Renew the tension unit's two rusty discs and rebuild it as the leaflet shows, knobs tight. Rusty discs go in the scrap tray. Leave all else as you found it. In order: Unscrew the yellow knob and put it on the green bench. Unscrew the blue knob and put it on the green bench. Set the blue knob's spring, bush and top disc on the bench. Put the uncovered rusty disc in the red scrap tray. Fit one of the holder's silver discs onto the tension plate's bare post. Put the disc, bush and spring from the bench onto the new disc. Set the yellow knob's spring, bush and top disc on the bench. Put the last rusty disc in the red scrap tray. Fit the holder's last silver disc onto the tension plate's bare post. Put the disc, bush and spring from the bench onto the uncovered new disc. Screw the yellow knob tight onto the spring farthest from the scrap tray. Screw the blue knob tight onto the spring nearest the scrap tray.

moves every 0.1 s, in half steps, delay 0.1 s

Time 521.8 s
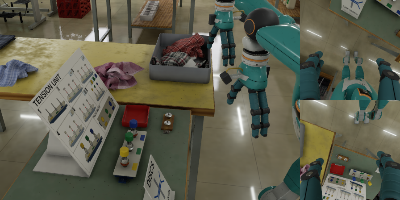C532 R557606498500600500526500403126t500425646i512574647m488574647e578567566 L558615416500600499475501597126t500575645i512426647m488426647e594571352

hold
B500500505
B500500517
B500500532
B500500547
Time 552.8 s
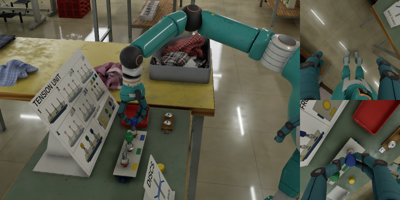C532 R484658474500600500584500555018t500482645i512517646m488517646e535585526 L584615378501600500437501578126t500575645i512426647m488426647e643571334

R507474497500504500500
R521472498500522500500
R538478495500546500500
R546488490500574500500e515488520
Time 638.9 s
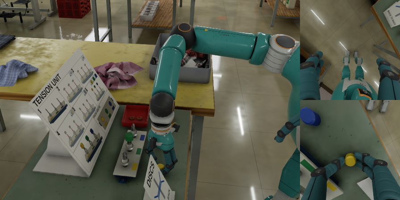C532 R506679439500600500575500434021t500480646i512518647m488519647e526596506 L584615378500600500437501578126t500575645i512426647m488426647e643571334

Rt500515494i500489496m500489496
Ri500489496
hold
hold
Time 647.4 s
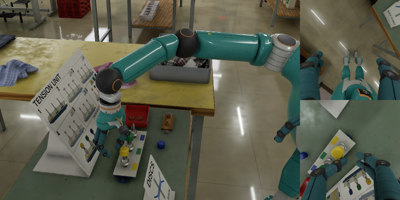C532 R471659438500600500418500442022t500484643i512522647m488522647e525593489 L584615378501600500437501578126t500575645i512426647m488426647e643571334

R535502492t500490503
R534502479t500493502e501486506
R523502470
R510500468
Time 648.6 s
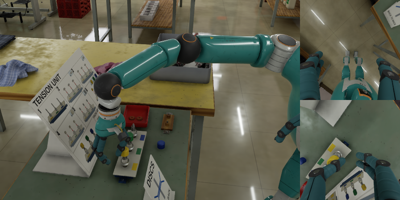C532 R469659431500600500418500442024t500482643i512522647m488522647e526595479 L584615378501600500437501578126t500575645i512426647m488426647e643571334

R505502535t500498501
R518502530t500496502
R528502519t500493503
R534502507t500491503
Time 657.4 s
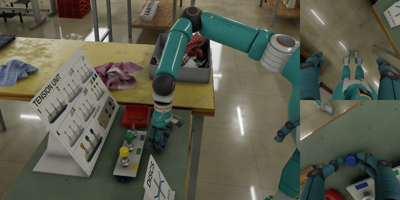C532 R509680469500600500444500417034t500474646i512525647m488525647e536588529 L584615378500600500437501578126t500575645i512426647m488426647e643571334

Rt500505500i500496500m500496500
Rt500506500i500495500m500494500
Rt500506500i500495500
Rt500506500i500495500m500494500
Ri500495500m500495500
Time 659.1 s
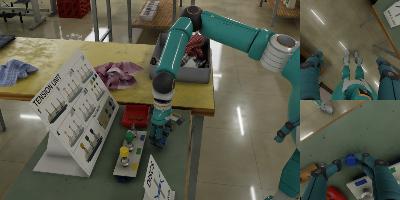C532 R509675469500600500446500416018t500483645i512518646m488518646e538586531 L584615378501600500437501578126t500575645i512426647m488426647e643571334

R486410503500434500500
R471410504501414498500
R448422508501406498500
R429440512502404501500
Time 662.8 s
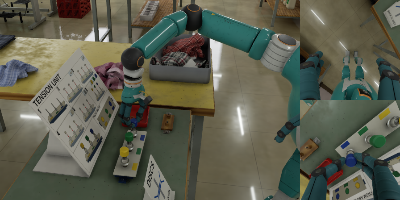C532 R485659474500600500418500442018t500483645i512517646m488518646e535585526 L584615378501600500437501578126t500575645i512426647m488426647e643571334

R500494500500556500500
R500494500500522500500
hold
hold
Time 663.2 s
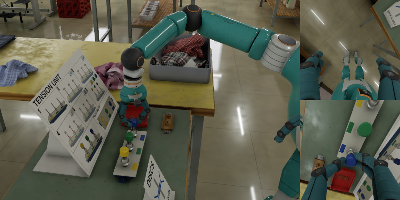C532 R485659474501600500404501474018t500483645i512517646m488518647e535585526 L584615378501600500437501578126t500575645i512426647m488426647e643571334

Rt500511496i500493498m500490496
Rt500504499i500497499m500496499
Rt500499500i500501500m500501500
Rt500498500i500502500m500502500
Rt500497500i500503500m500503500
Ri500503500m500503500
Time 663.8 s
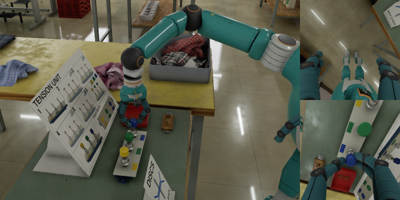C532 R485659474500600500404500473023t500480646i512519646m488520647e535585526 L584615378500600500437501578126t500575645i512426647m488426647e643571334

hold
hold
Rt500498500
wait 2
R500502500t500499500i500501501
R498502499
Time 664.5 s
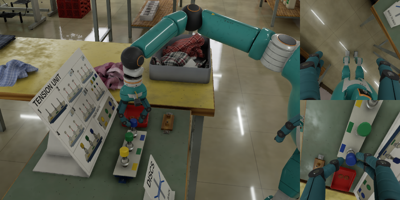C532 R485659474500600500404500473029t500476646i512522646m488523647e535585526 L584615378501600500437501578126t500575645i512426647m488426647e643571334

R491502484i500501500
R483500471
R479500471
R474500477e487498466
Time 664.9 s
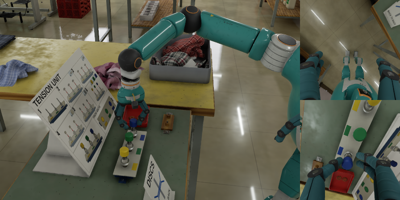C532 R482659469501600500404501473033t500472646i512523646m488523647e533586521 L584615378500600499437501578126t500575645i512426647m488426647e643571334

R469502488t500504499
R464500499t500505498
R466502518t500506498
R471502531t500504499
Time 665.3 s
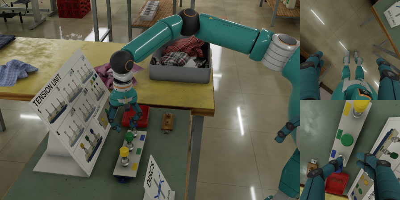C532 R475659468501600499404500474028t500478645i512523646m488523647e530587516 L584615378501600500437501578126t500575645i512426647m488426647e643571334

R488502538
R505500538
R517502531t500496501
R527502521t500493502
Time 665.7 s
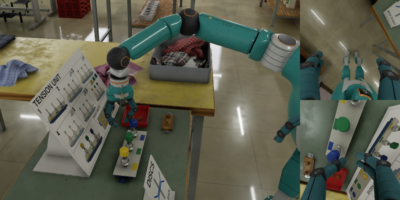C532 R475659475500600500404500473023t500483643i512523646m488523647e532586520 L584615378501600500437501578126t500575645i512426647m488426647e643571334

R535502509t500491503
R538502495t500490503
R531500480t500491503
R522500472
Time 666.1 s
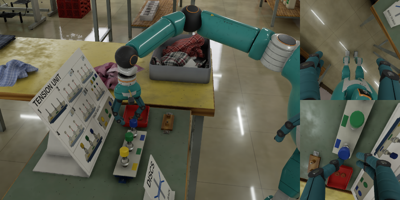C532 R482659476500600500404500473032t500473646i512523646m488523647e534585525 L584615378500600499437501578126t500575645i512426647m488426647e643571334

R510502468t500498501
R499500470
R488500475t500502499
R480500479t500503499
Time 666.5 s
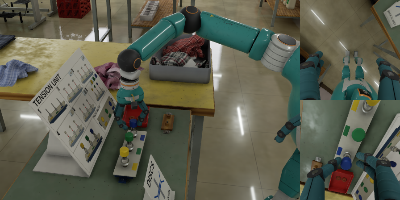C532 R482659469500600500404500473036t500470647i512523646m488523647e533586521 L584615378500600499437501578126t500575645i512426647m488426647e643571334

R472500488t500505498
R467500499t500506498
R467500516t500507498
R471500531t500507498e499500497
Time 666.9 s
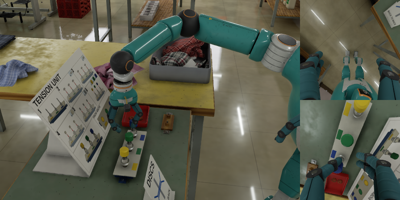C532 R476659467500600499404500473030t500476645i512523646m488523647e530587516 L584615378500600500437501578126t500575645i512426647m488426647e643571334

R486502541e505494511
R503502541t500499501
R519502532t500497502
R528502522t500495502
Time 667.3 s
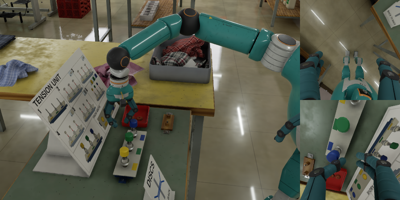C532 R475659475500600500404500474023t500483643i512523646m488523647e532586520 L584615378500600500437501578126t500575645i512426647m488426647e643571334

R535502509t500492503
R537502496t500490503
R532502481t500489503
R524502468t500492502
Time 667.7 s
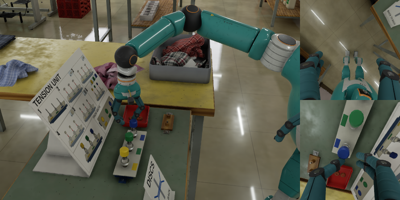C532 R482659476500600500404500473032t500474646i512523646m488523647e534585525 L584615379500600499437501578126t500575645i512426647m488426647e643571334

R511502466
R499502470
R488500475t500501499
R479500481t500503499
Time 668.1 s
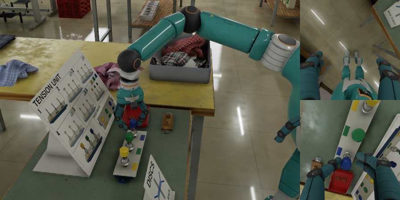C532 R482659469501600500404500473036t500470647i512523646m488523647e532586521 L584615378500600499437501578126t500575645i512426647m488426647e643571334

R472500491t500505499
R468502500t500507498
R467502516t500508498
R471502531t500507498
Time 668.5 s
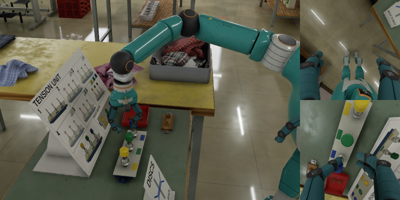C532 R476659467500600499404500474030t500476645i512523646m488523647e530587516 L584615378500600500437501578126t500575645i512426647m488426647e643571334

R487502540
R504502539
R519502532t500497501
R527502524t500494502
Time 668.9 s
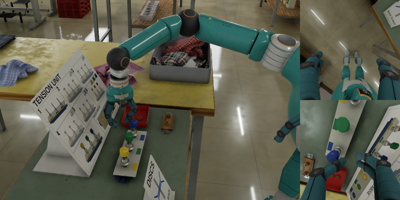C532 R475659475500600500404500474023t500483643i512523646m488523647e532587520 L584615378501600500437501578126t500575645i512426647m488426647e643571334

R535502509t500492503
R537502496t500490503
R532502481t500489503
R526502469t500491502
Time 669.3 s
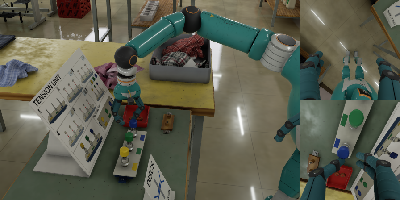C532 R481659476500600500404500473032t500474646i512523646m488523647e534586525 L584615379500600499437501578126t500575645i512426647m488426647e643571334

R512502465e494494484
R500500468t500500501
R488500475t500502500
R481500482t500503500
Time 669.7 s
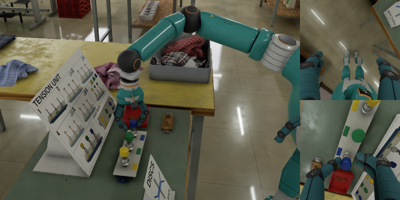C532 R482660469501600500404501473036t500470647i512523646m488523647e532586520 L584615378500600499437501578126t500575645i512426647m488426647e643571334

R472500491t500505499
R466502501t500506498
R467502516t500508498
R473502532t500507498
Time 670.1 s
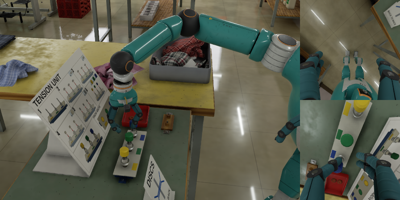C532 R476660467501600499404500474031t500475646i512523646m488523647e530587516 L584615378500600500437501578126t500575645i512426647m488426647e643571334

R486502541t500504499
R503502541
R519502532t500497501
R527502524t500494502
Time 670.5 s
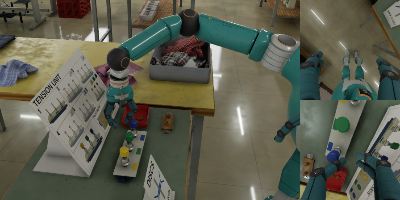C532 R475660475500600500404500474022t500484643i512523646m488523647e532587520 L584615378501600500437501578126t500575645i512426647m488426647e643571334

R534502511t500491503
R537502499t500488503
R545502485t500485504
R547502474t500482505
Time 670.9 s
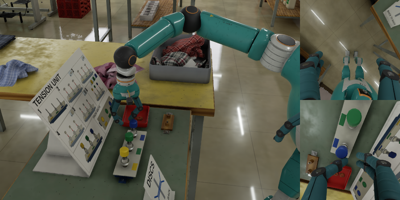C532 R480660478500600501403500474020t500486642i512523646m488523647e535586526 L584615379501600499438501578126t500575645i512426647m488426647e643571334

R537500472498498499500t500480505
Rt500493501
Rt500503499
Rt500507498
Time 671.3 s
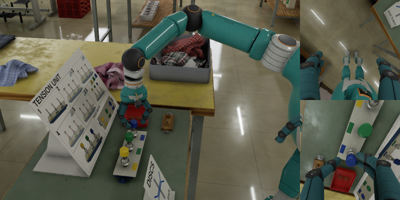C532 R485660473500600500404500473036t500470646i512523646m488523647e535586526 L584615378501600500437501578126t500575645i512426647m488426647e643571334

Rt500506499
R500500500
Rt500507500i500495500m500494499
R500500500500502500500t500505500
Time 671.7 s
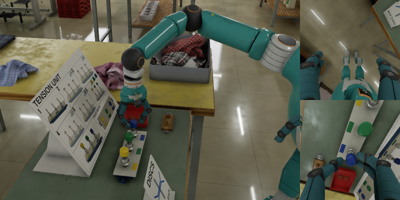C532 R485660474500600500404500473028t500477645i512522646m488522647e535586526 L584615378500600500437501578126t500575645i512426647m488426647e643571334

R500500500500506500500t500505500m500494500
R500500500500512500500t500505500i500501500m500499500
R500500500500522500500t500504499i500497499m500497499
R500500500500534500500t500512495i500490497m500490496
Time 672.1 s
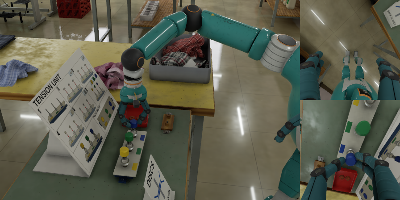C532 R485660474500600500402500483022t500481646i512520647m488520647e535586526 L584615378500600500437501578126t500575645i512426647m488426647e643571334

R500500500500556500500t500519491i500483494m500483493e501490496
R499500497500582500500t500521489i500482493m500481492
R499500497500600500500t500521490i500482493m500481493
R498498499499606502500
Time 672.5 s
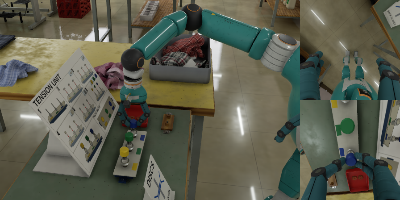C532 R485660473500600500408500539018t500483645i512518646m488518646e535585525 L584615378500600500437501578126t500575645i512426647m488426647e643571334

R500498500499582502500
R500500500500540500500
R500500500500512500500
R502498501500504500500
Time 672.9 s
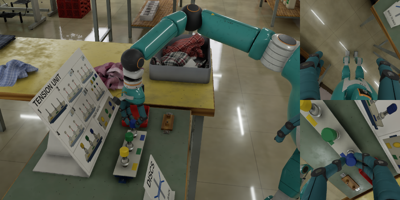C532 R485660473500600500428500569018t500483645i512517646m488518646e535585525 L584615378500600500437501578126t500575645i512426647m488426647e643571334

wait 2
Rt500511496i500492497m500490497
R501498503500504500500t500499500i500499500m500499500
R501498503500506500500t500498500i500501500m500501500
R502498501t500498500i500503500m500502500
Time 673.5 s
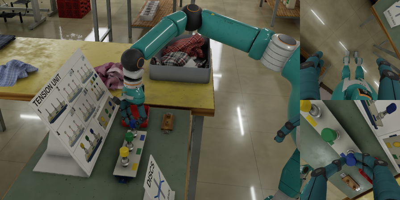C532 R485660473500600500429500570021t500481645i512518646m488519647e535585525 L584615378501600500437501578126t500575645i512426647m488426647e643571334

R502488501500500500500t500498500i500504500m500504500
R502474501500492500500t500493500i500508500m500508500
R501452498500482500500t500484500i500517500m500515500
R504432498500474500500t500484500i500516500m500515500
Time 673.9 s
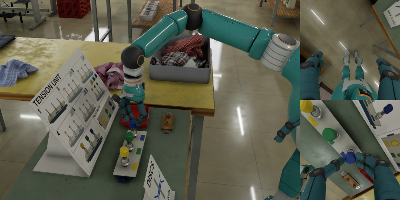C532 R485656474500600500426500568032t500476645i512524647m488525647e536584526 L584615378500600500437501578126t500575645i512426647m488426647e643571334

R518422495500470500500t500488500
R535424495501468498500
R555438491501468498500
R571456488500470500500
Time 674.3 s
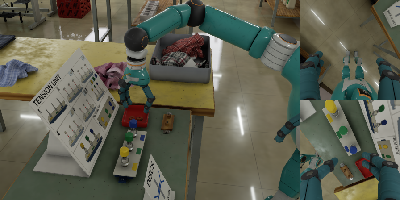C532 R490639473500600500413500549059t500461645i512537646m488538647e539581530 L584615378501600500437501578126t500575645i512426647m488426647e643571334

R577476487500470500500
R573490490501472498500
R555498491499478497500
R535500495499488497500
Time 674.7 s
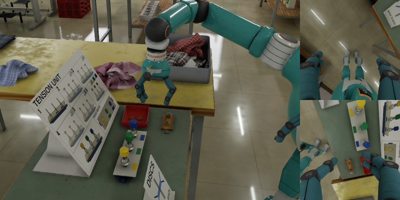C532 R506635470499600500404499529060t500461645i512538646m488538647e542580535 L584615378501600500437501578126t500575645i512426647m488426647e643571334

R517500497501494498500
hold
R500500500
R500502500498500499500
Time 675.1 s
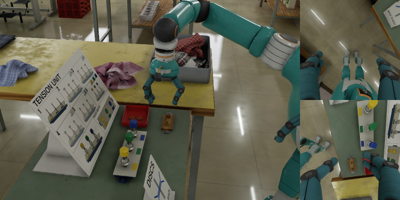C532 R509635470500600501403500525060t500461645i512538646m488538647e542580536 L584615378501600500437501578126t500575645i512426647m488426647e643571334

hold
hold
hold
hold
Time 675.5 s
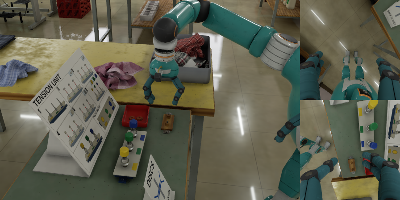C532 R510635470500600500403500525060t500461645i512538646m488538647e543580536 L584615378500600500437501578126t500575645i512426647m488426647e643571334

hold
hold
hold
hold
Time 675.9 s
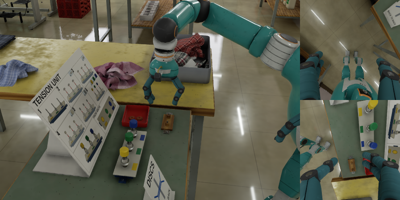C532 R510635470500600500403500525060t500461645i512538646m488538647e543580536 L584615378500600500437501578126t500575645i512426647m488426647e643571334

hold
hold
hold
hold
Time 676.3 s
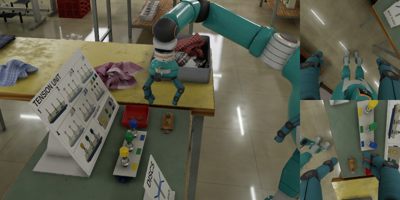C532 R509635470500600500403500525060t500461645i512538646m488538647e543580536 L584615378500600500437501578126t500575645i512426647m488426647e643571334

done
